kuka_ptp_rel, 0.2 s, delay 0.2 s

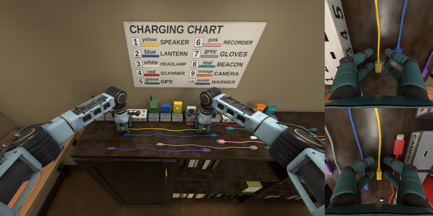R joints 67 30 -74 65 70 -86 34, 574 -206 15, 0 -1 -100, 100 0 0, 18, tips 19 -18 131, 19 17 131, -19 17 131, -19 -17 131. L joints 67 28 -72 63 69 -86 32, 579 198 15, 0 0 -100, -100 1 0, 23, tips 19 19 131, 19 -19 131, -19 -19 131, -19 20 131. Torso joints 871. Base. Head 0 43. Camera 137 0 577, 73 0 -68, 0 -100 0

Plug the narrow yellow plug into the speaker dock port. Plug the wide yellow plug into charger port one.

R: PTP_REL {A1 0.01, A2 -0.05, A3 0.00, A4 -0.10, A5 0.00, A6 0.01, A7 -0.05}
R: GRIP(8.5)
R: SET_thumb({thumb_x 0.0, thumb_y 4.7, thumb_z -0.4})
R: SET_index({index_x 0.0, index_y -6.0, index_z 0.0})
R: SET_middle({middle_x 0.0, middle_y -4.9, middle_z -0.3})
R: SET_ring({ring_x 0.0, ring_y 5.6, ring_z -0.3})
L: PTP_REL {A1 0.01, A2 -0.05, A3 0.00, A4 -0.10, A5 0.01, A6 0.01, A7 -0.05}
L: GRIP(13.0)
L: SET_thumb({thumb_x 0.0, thumb_y -4.3, thumb_z 0.0})
L: SET_index({index_x 0.0, index_y 5.3, index_z -0.1})
L: SET_middle({middle_x 0.0, middle_y 5.3, middle_z -0.1})
L: SET_ring({ring_x 0.0, ring_y -5.6, ring_z -0.1})
